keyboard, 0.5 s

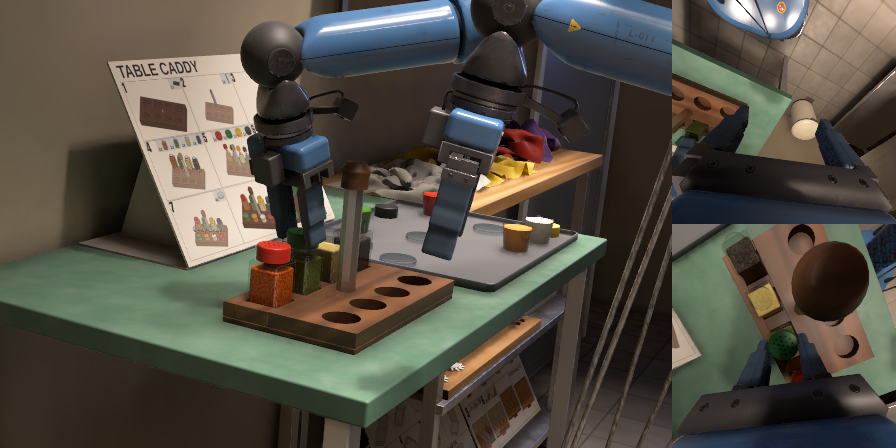R -18 321 1328, 20 96 21, 72 0 -70, 39. L 127 248 1061, -17 98 3, -20 0 -98, 94. Base. Camera 422, 2 23 97, 100 -8 0

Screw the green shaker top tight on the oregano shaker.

R> a1 w4 e55 x6
